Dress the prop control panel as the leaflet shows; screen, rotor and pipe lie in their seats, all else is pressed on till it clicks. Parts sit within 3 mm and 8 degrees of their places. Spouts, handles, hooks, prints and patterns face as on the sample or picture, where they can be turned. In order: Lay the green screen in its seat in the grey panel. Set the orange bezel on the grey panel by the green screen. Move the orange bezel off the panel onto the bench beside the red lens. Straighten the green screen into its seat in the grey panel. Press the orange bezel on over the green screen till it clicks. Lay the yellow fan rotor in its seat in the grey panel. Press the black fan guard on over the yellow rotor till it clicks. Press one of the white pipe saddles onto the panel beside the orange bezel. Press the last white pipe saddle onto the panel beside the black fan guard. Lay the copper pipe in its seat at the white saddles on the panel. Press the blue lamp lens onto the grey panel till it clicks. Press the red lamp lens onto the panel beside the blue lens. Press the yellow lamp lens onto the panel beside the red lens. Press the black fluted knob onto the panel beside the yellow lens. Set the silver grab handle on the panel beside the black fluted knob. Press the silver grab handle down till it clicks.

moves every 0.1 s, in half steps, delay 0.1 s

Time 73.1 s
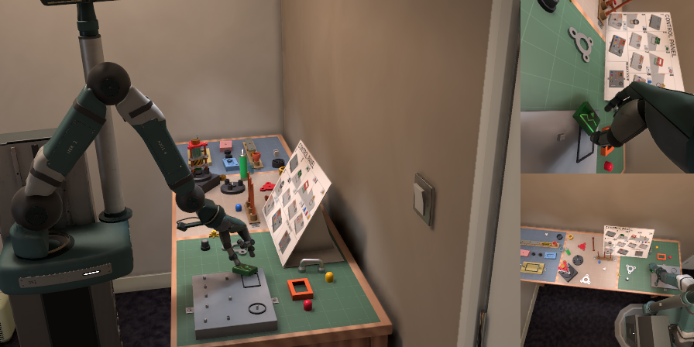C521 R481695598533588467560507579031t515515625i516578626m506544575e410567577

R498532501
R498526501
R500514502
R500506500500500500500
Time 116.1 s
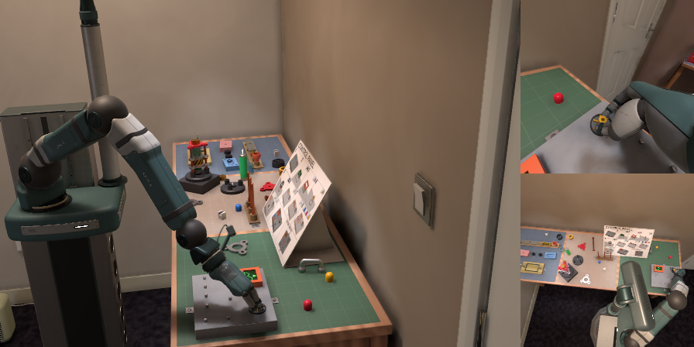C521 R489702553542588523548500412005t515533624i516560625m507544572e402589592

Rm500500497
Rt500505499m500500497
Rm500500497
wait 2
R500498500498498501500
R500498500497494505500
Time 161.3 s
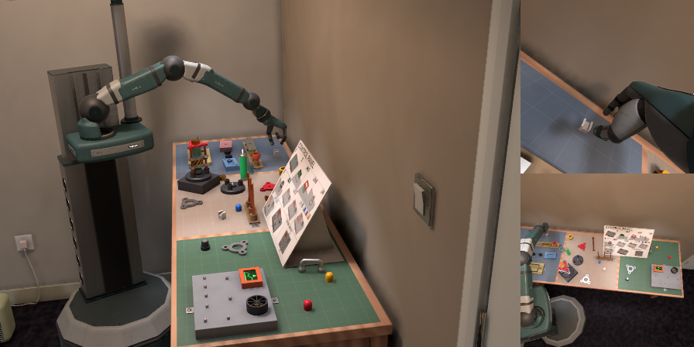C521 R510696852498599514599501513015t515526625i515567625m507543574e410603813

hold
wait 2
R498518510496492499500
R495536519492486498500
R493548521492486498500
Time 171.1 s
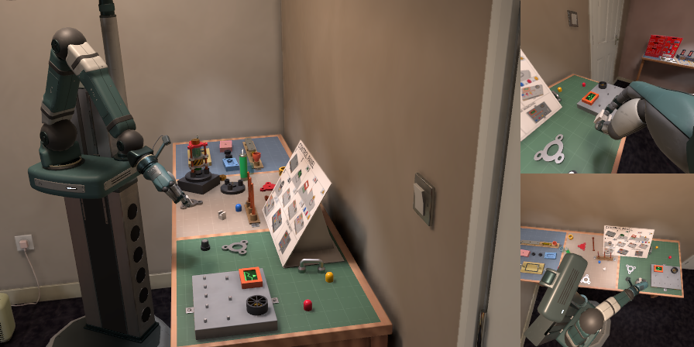C521 R439664628557581512523498403003t517535624i516561625m506545563e354558686

hold
R520510495497494505500t503529488i505470486m500501499 B500500500
R544522490495486511500t503525490i504474488
R569538486492480517500t503522491i504477490
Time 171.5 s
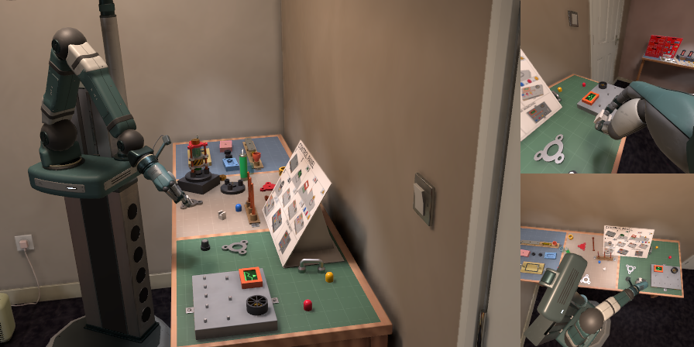C521 R440664628556582512525497403003t517535624i516561625m506545563e355558686

R584544484489476518500t502520493i503479492
R592548486489472520500t501519493i501480492
R596548487487470519500t502517494
R597548489487470519500i503482494
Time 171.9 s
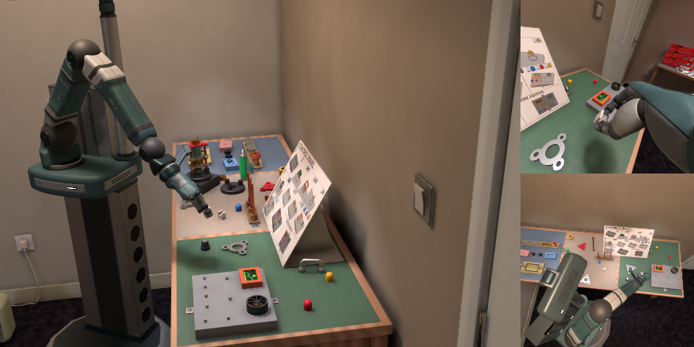C521 R456673625543589515541495409004t516534624i515561625m506546562e368567679

R597550491487470519500t502517495i503483494
R598550495487470517500t502516495
R597550497487470517500i503483494
R595552499488472516500
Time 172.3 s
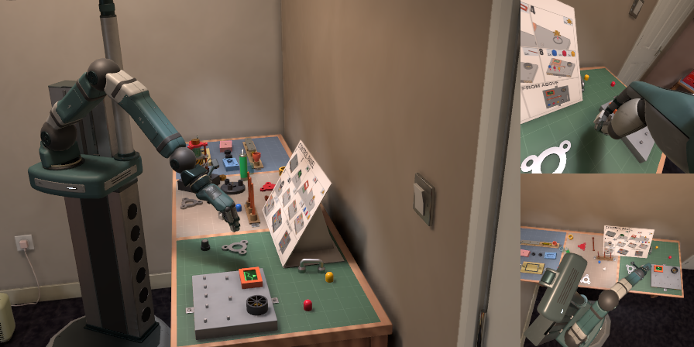C521 R475684624527595514560495420004t517534625i515561626m506545562e382582674

R587554499490474514500
R560556500493482511500t500516495
R529550501495490505500
R508530502
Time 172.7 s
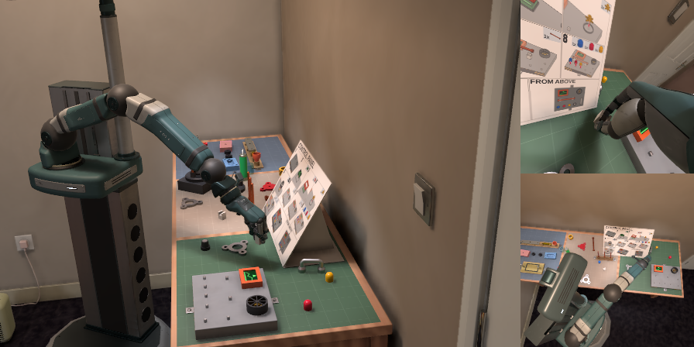C521 R492695623514598512574498432004t517534625i516561626m506545562e394600672

Ri503484494
R500500500
hold
hold
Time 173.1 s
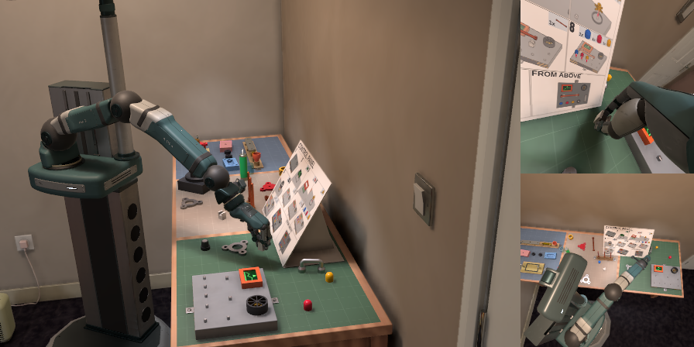C521 R493699624513599511575497434005t517534625i516561625m506545562e395604671

hold
hold
R500520502501498502500
R500538502501498506500
R500546502
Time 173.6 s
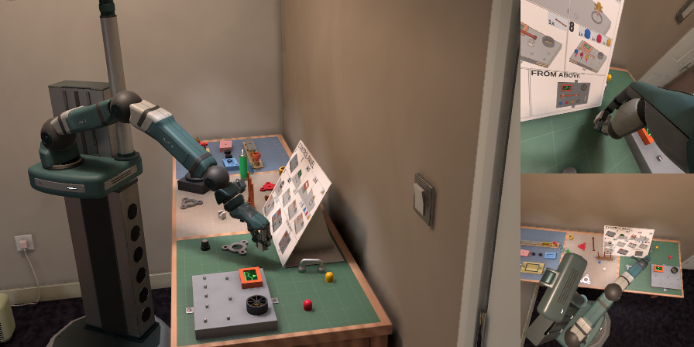C521 R492700624513599511575497434005t517534625i517561625m506545562e395605671

R500538500500498502500
R498530500
R500524500
R500514500
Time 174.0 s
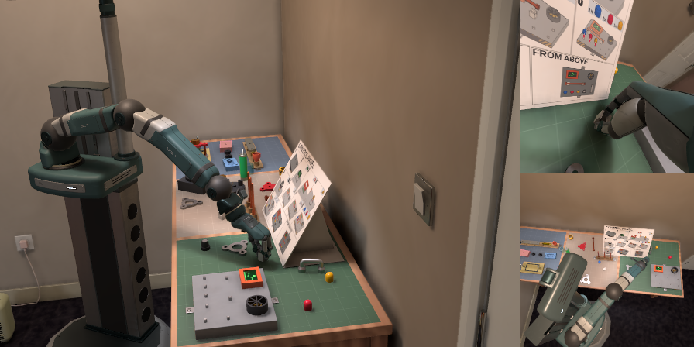C521 R492708624510599511576499435005t517534625i517561625m506545562e397611670

hold
hold
R500502500t501512496i501488496
Rt500504499i500496499
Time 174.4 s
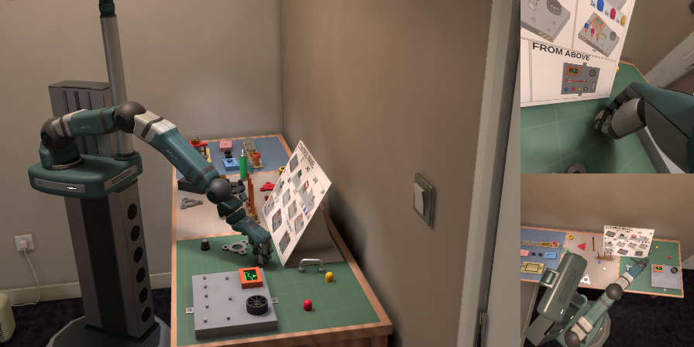C521 R492710624511599511576499435005t517534625i517561625m506545562e397612670

Rt500499500i500501500
Rt500497500i500503500
Rt500495500i500505500
Rt499492500i499507500m500499505
Rt499494500i499505500m500499506
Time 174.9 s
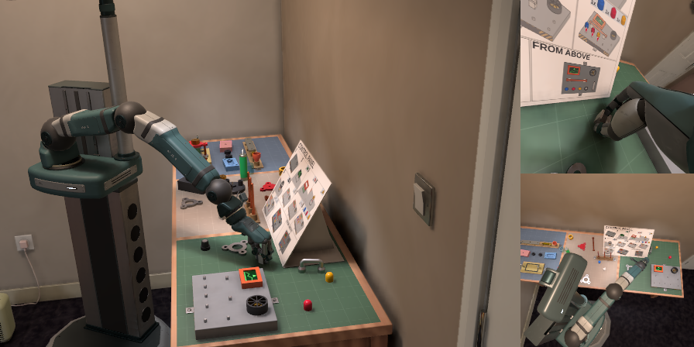C521 R492710624510599511576499435011t517530625i516565625m506545562e397612670

Ri499502500m500498508
Rt499498500m500498505
Rt499500500i500499500m500499504
Rt499501500
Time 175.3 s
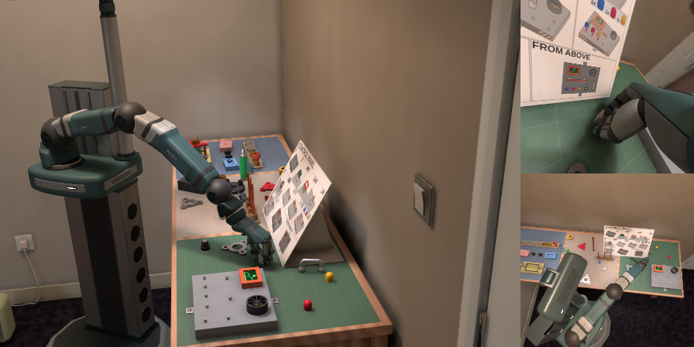C521 R492710624510599511576499435016t515525625i515569626m506543571e397612670

Rm500500502
Rm500500502
R498496500
R498478500m500501502
R500454500500498502500t500498500i500501500
R497426503495494503500
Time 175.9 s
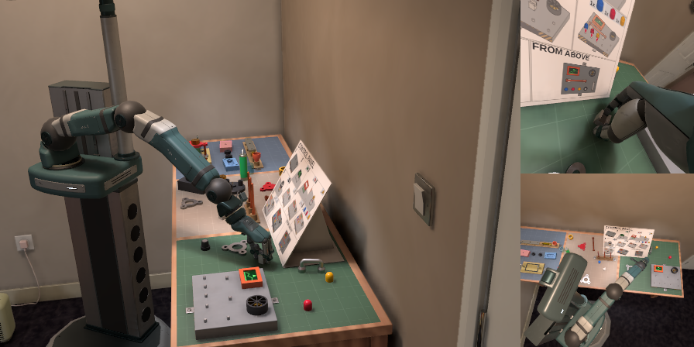C521 R492709624510599511576499435015t515526625i515568626m506543573e397611670

R492410506491488504500
R489404510486482505500
R487408511482476506500
R486414513480472507500
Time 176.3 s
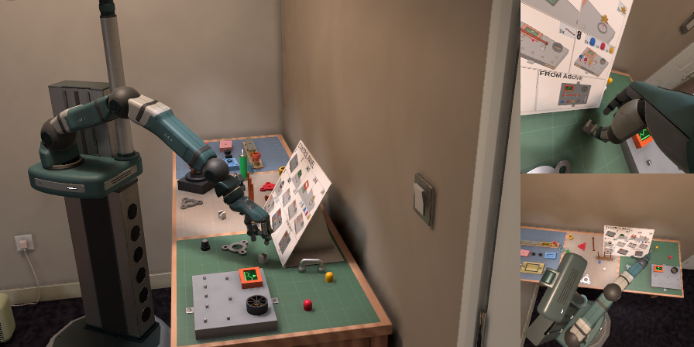C521 R491692624508600506581497441018t515524625i515569626m506543574e393599673

R485414513480472507500
R485416513480474507500
R487418511482474508500
R489434510484480506500
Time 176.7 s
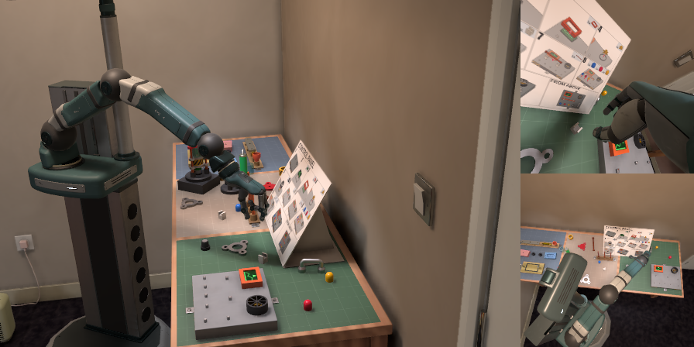C521 R488674626504600492591494459018t515524625i515569626m506543574e388586677

R492454506488486505500
R495476503495492503500
hold
R500498500500500500500
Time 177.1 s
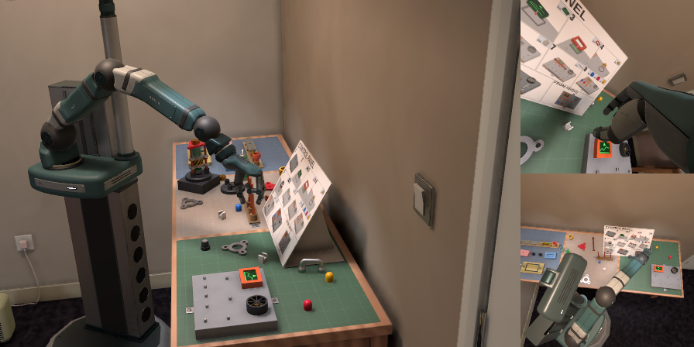C521 R486664627501599484595494470018t515524625i515569626m506543574e384581679

hold
hold
B504500504
B511500509
B520500517
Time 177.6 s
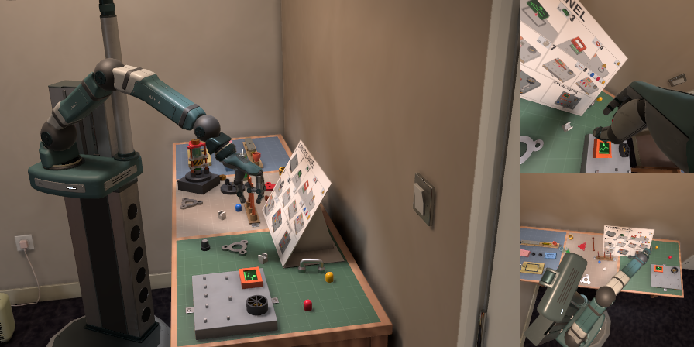C521 R486664627501599484595494470018t515524625i515569626m506543574e384581679

B529501524
R500500500 B537501532
B544502537
B550502541
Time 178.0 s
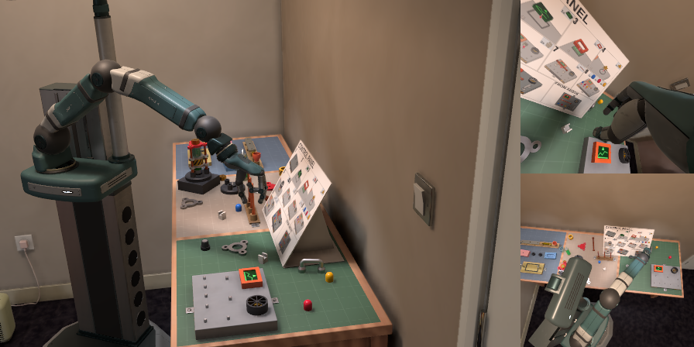C521 R488664627502599484597494476018t515524625i515569626m506543574e383581672

B557503546
R500500500 B563503550
B567503553
B570504556
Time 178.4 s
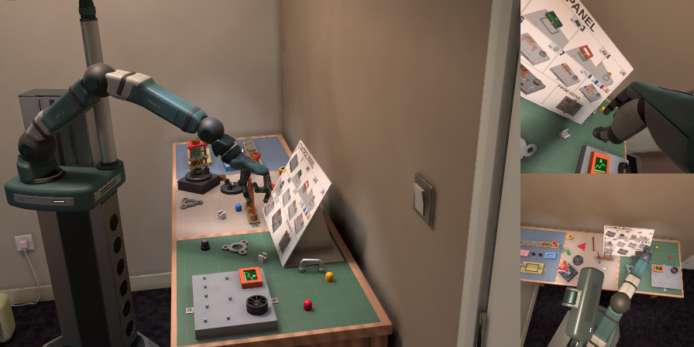C521 R492664627504599485599494489018t515524625i515569626m506543574e381581658

B573504559
B574504559
B576504559
B575504560
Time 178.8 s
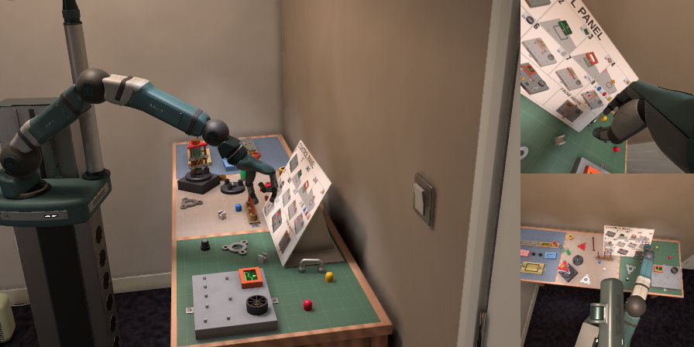C521 R496664627507599485600494505018t515524625i515569626m506543574e382581639

B573504559
R500500502 B570504557
B568504554
B564503550
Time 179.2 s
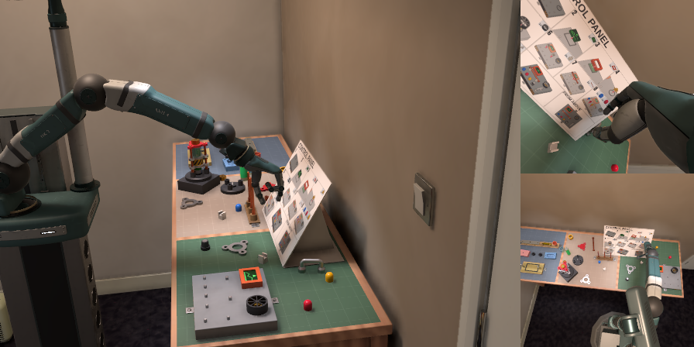C521 R501664628509599487597494522018t515524625i515569626m506543574e387581620

B559503546
B553503542
B546502537
R500500500 B538502529
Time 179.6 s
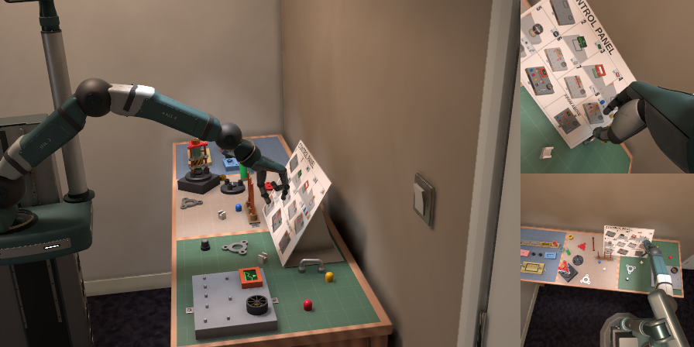C521 R504664629511599489593494536018t515524625i515569626m506543574e392581606

B531501523
R500498500 B523501517
R500498498 B515501510
hold
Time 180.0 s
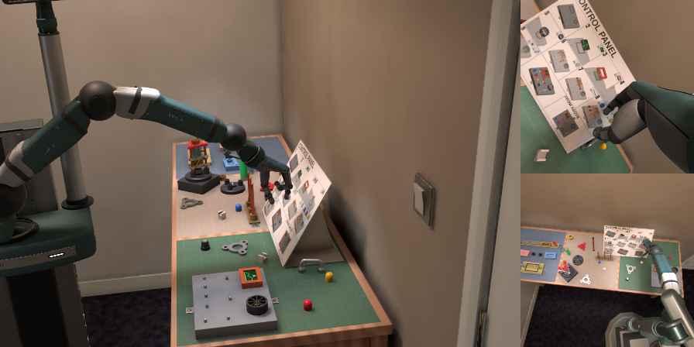C521 R507664628512599489590494542018t515524625i515569626m506543574e396581598

hold
hold
hold
hold
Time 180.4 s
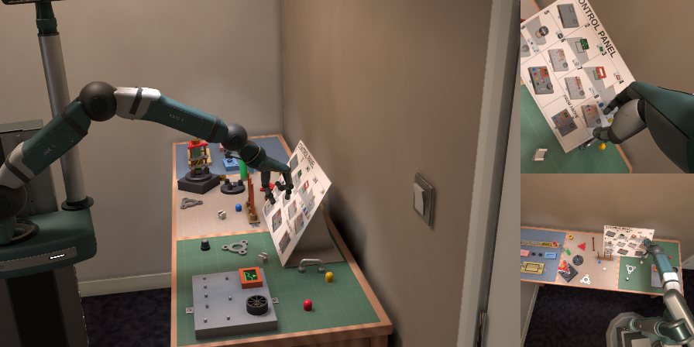C521 R507664628512599489590494543018t515524625i515569626m506543574e397581597

hold
R490514500495494497500 B500500500
R478532497489486495500
R466550496483478492500
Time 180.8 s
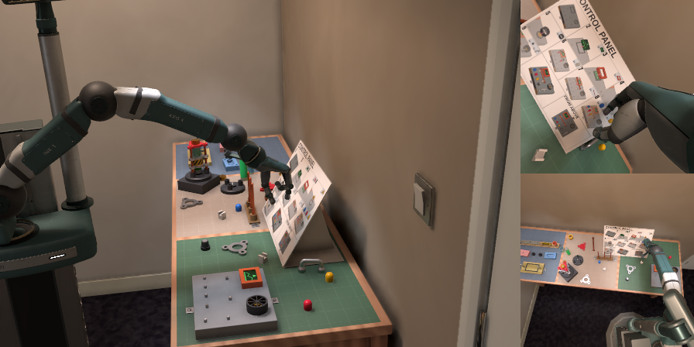C521 R507665628513598488589494544018t515524625i515569626m506543574e397580597

R458560496480474491500
R454566495478472490500
R454566495478470490500
R456570495478472488500
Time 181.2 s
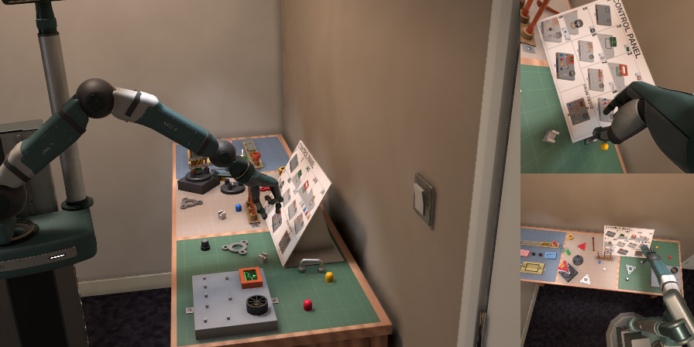C521 R499676627522595478580495560018t515524625i515569626m506543574e395579597

R460572494480474489500
R470570495485482492500
R486558499492490498500
R496534499
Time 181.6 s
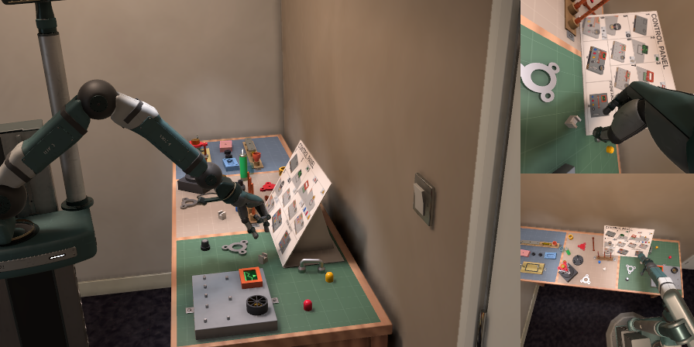C521 R492690625533589470568499573018t515524625i515569626m506543574e396581599

R498512500
hold
hold
hold
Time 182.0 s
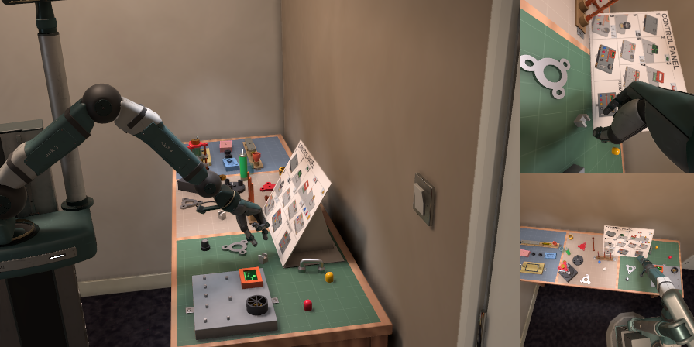C521 R491695625534589470567500574018t515524625i515569626m506543574e398583599

hold
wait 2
R504520499499500498500
R509542498499498498500
R511552497
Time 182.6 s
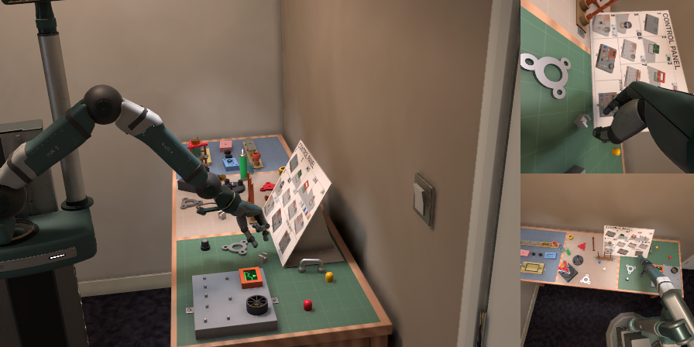C521 R492697625534589470567500575018t515524625i515569626m506543574e399584599

R509548498
R502542499
R500534500
R500518500
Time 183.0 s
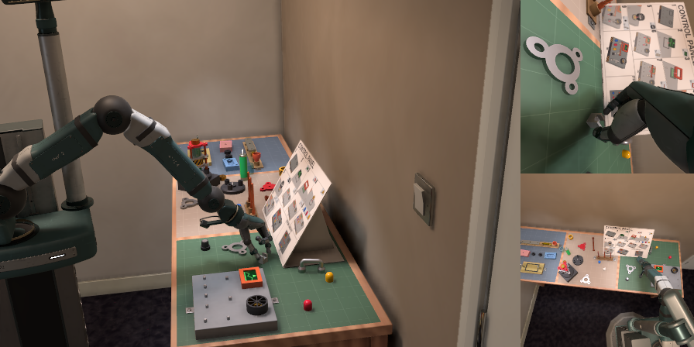C521 R493707625535589469566500575018t515524625i515569626m506543574e403591600

hold
R498500500
hold
R500500500t500507500i499494500
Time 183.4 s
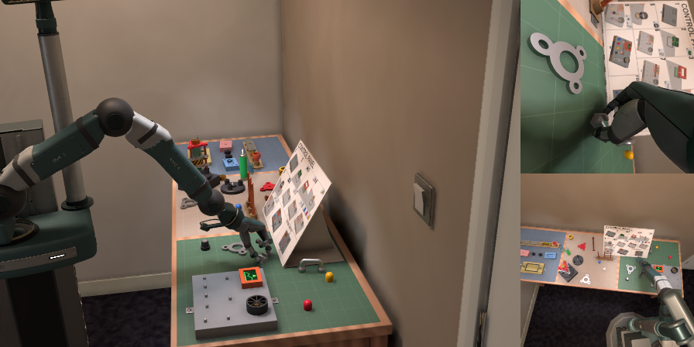C521 R493708625535589469566500575018t515524625i515569626m506543574e404592601

hold
Rt500507500i500494500
Rt500506500i501493500
Rt500503499i500496499
Rt501507498i501492498m500500498
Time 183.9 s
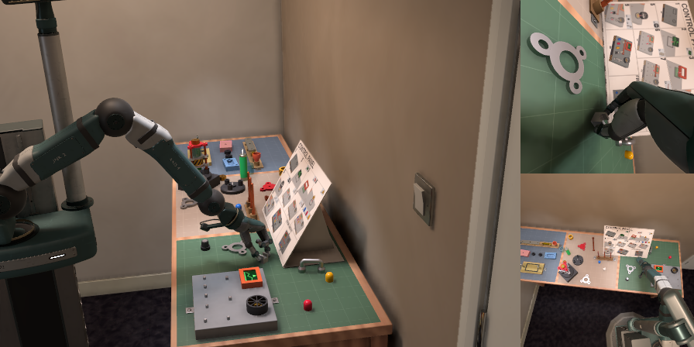C521 R493708625535589469566500575009t515530625i515564626m506543574e404592601

Rt501512496i502488496m500500497
Rt501514495i502487495
Rt501515495i502485495m500500497
Rt501515496i502486496m500500497
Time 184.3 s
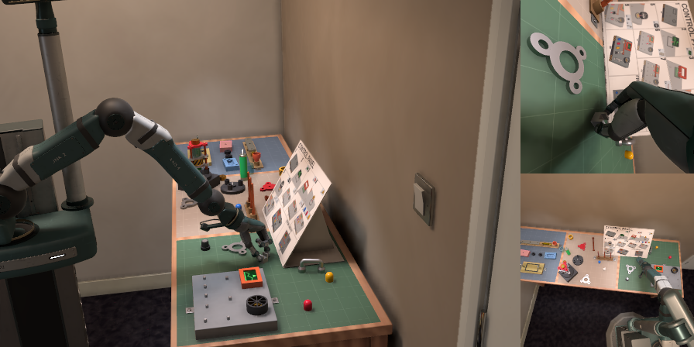C521 R493708625535589469566500575007t515531624i515562626m506544572e404592601

Rm500500497
Rm500500497
hold
R500496500t502517495i503482494m500500497
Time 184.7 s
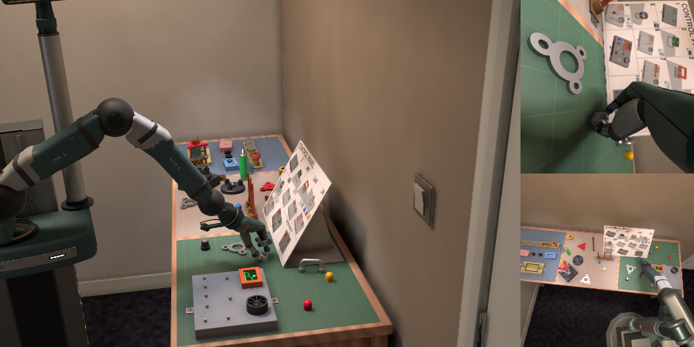C521 R493708625535589469566500575007t515531624i515563626m507544568e404592601

R500480500t503527489i505472488m500500497
R499458498t504533485i507467484m500500497
R499434496500500498500t504534485i506467484m500501497
R502418492
